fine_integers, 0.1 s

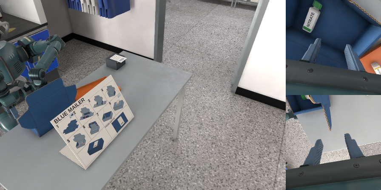R 584 -184 256, -5 1 -100, 100 3 -5, 51. L 508 15 123, 0 0 -100, -31 95 0, 55. Base. Camera 1485 -365 964, -46 60 -66, 79 61 0
58423,-18430,25555,-21625,-22253,451,5052,50812,1508,12267,4915,-30998,-43,5484,0,0,0

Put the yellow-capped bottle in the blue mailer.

58418,-18429,25567,-21629,-22256,457,5052,51549,5975,12267,7332,-30515,-39,5484,1,-20,0
